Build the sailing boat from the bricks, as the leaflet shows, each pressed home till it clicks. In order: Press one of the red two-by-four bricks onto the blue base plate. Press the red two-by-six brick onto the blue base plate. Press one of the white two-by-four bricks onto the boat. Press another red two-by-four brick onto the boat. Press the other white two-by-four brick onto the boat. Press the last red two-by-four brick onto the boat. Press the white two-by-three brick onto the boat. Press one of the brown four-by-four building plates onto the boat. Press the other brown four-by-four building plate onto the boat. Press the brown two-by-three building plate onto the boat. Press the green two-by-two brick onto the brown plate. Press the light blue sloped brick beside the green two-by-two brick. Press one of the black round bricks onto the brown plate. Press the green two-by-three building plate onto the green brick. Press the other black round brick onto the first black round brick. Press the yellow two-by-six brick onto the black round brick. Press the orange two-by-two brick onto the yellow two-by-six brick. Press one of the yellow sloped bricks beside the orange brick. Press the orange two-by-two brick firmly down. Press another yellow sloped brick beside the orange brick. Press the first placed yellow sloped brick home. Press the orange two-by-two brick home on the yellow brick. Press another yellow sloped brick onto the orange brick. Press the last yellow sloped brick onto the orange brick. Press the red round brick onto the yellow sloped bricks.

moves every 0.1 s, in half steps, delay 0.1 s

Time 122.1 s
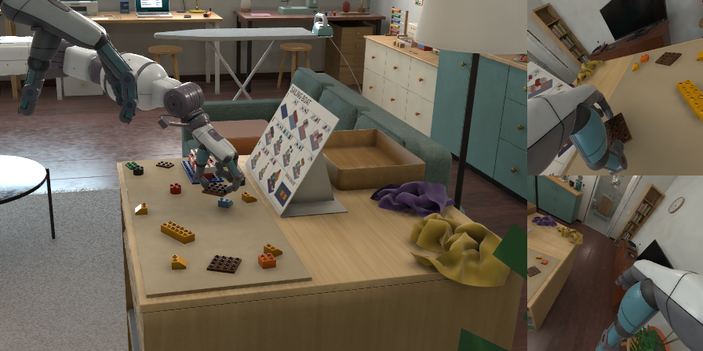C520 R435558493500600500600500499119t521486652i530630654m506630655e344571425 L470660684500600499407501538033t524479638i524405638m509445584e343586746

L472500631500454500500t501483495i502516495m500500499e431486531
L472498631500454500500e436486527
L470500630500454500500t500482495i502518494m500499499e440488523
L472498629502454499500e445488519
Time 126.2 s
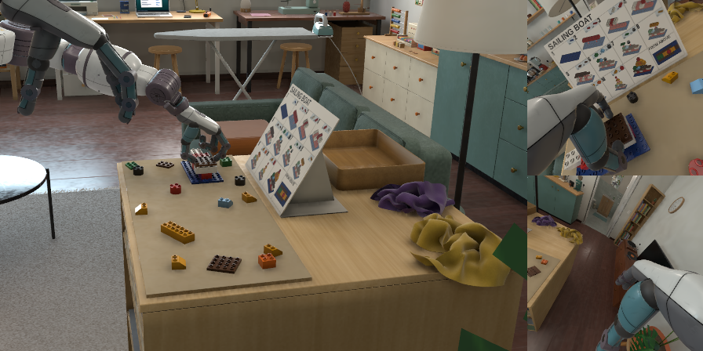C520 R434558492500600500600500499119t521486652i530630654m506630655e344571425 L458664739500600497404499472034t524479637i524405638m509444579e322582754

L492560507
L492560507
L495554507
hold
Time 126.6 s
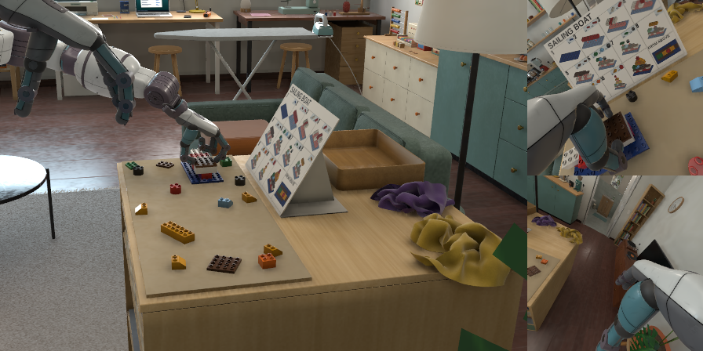C520 R434558491500600500600500499119t521486652i530630654m506630655e344571425 L457665739501600497404500472034t524478636i524404637m509444579e322583754

hold
L497538505
L500526503
L501512502
L503502500
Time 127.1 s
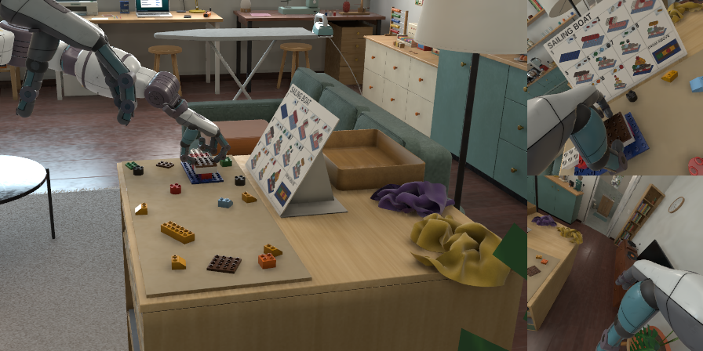C520 R434558492500600500600500499119t521486652i530630654m506630655e344571425 L457665739500600497404499472034t524479637i524404637m509444579e322583754

L501500502
hold
L500502500
hold
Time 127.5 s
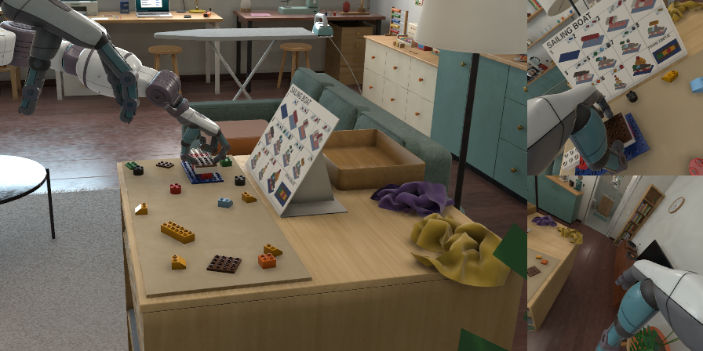C520 R435558493500600500600500499119t521486652i530630654m506630655e344571425 L458664739500600496404499472034t524479638i524405638m509444579e322583754

hold
hold
hold
L499506498
hold
hold
L500500500500500500500
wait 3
Lt501485496i502514496
L500502500t500498500i500502500
L500504500t500501501i500500501
Lt499501502i500499502
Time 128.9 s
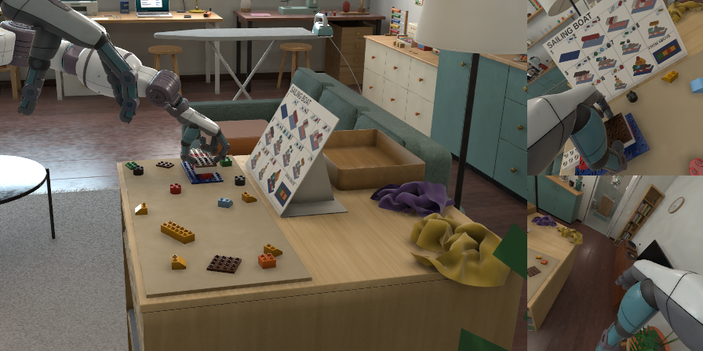C520 R435558493500600500600500499119t521486652i530630654m506630655e344571425 L458664739500600496404499472034t523479638i524405639m509444579e322583754

Lt499501502i500498503
L500506500t498501503i499498503
Lt497502504i499498504
Lt497502504i499499504
L500504500
hold
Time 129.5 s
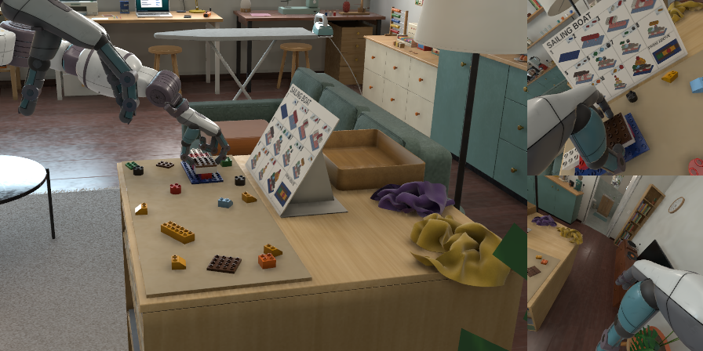C520 R435558493500600500600500499119t521486652i530630654m506630655e344571425 L458665739500600496404499472040t520483643i522401645m509444579e322583754

Lt501499500
L500500500t503499500
L500498500i500501499
L500494500t503499499
L502486499i500502499
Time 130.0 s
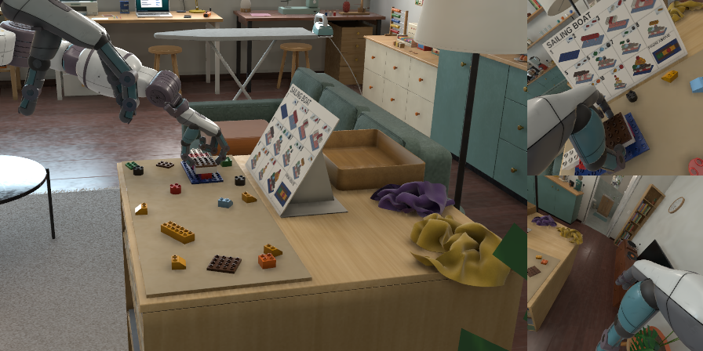C520 R435558493500600500600500499119t521486652i530630654m506630655e344571425 L458664739500600496404499472040t522483644i522401645m509444579e322583754

L500472497t501499499i500502499
L502464487501502502500
L505464469501504502500i500499500m500501506
L509474444500506500500m500500507
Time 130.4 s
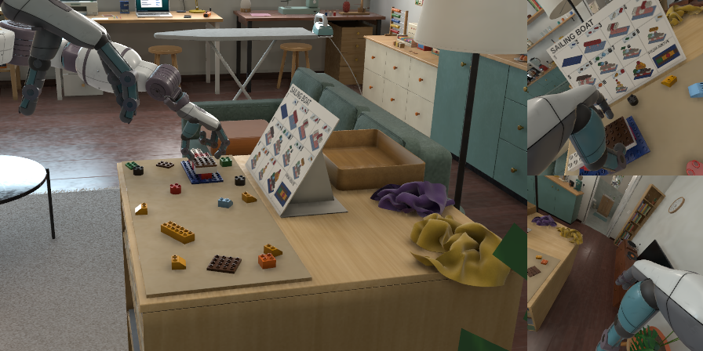C520 R435558493500600500600500499119t521486652i530630654m506630655e344571425 L458658736499600497404498473038t523482643i523403644m509445580e322582754

L513486417500508500500m500500507
L518496393500510500500t499500500m500500507
L521500378501512502500m500501506e548510485
L521502375501514502500m500501505e549510483
